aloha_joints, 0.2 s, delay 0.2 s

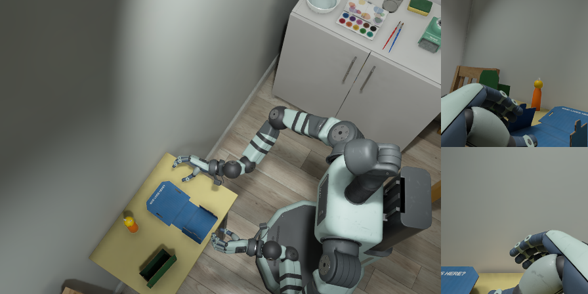R joints 54 31 81 87 -56 42 -75, 634 -101 47, 76 51 -40, 65 -62 45, 51, tips 13 8 105, 17 72 105, 3 71 105, -11 72 102. L joints 19 36 94 120 -84 20 -117, 452 109 50, 80 -51 -32, -61 -67 -43, 30, tips 13 -18 105, 18 -60 105, 4 -61 105, -10 -61 102. Torso joints 642. Base. Camera 409 465 1681, 5 -39 -92, -99 -16 1
[0.325, 0.623, 1.642, 2.097, -1.468, 0.350, -2.035, 0.37, 0.013, -0.018, 0.105, 0.018, -0.060, 0.105, 0.004, -0.061, 0.105, -0.010, -0.061, 0.102, 0.937, 0.550, 1.420, 1.519, -0.982, 0.738, -1.302, 0.63, 0.013, 0.008, 0.105, 0.017, 0.072, 0.105, 0.003, 0.071, 0.105, -0.011, 0.072, 0.102, 0.642, 0.000, 0.000, 0.000]

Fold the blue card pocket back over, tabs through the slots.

[0.278, 0.492, 1.812, 1.924, -1.329, 0.317, -1.967, 0.37, 0.013, -0.019, 0.105, 0.018, -0.061, 0.105, 0.004, -0.061, 0.105, -0.010, -0.061, 0.102, 0.932, 0.517, 1.434, 1.461, -0.951, 0.734, -1.264, 0.64, 0.013, 0.008, 0.105, 0.017, 0.073, 0.105, 0.003, 0.072, 0.105, -0.011, 0.072, 0.102, 0.642, 0.000, 0.000, 0.000]
